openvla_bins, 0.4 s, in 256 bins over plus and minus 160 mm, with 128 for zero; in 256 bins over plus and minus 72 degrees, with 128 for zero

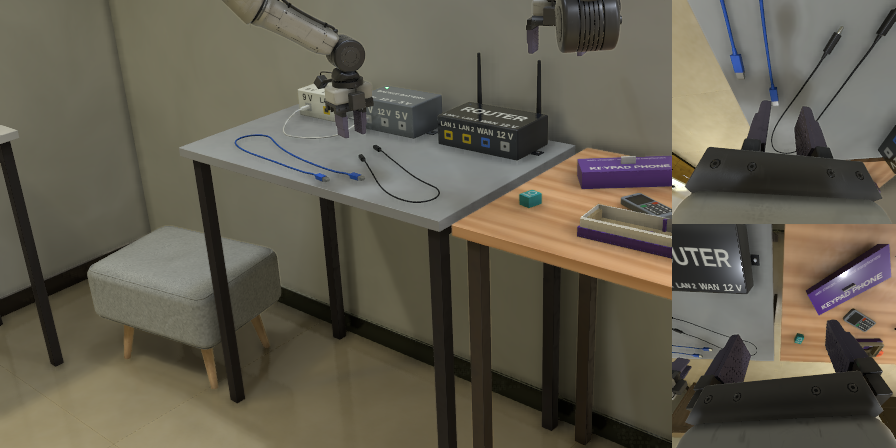R 467 -372 1909, 8 91 41, 86 14 -50, 94. L 35 -213 2036, 9 91 40, 88 -26 39, 32. Base. Camera 741, -8 -91 -40

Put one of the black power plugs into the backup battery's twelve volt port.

128 128 128 128 128 128 255 128 128 128 128 128 128 87 136 158 113
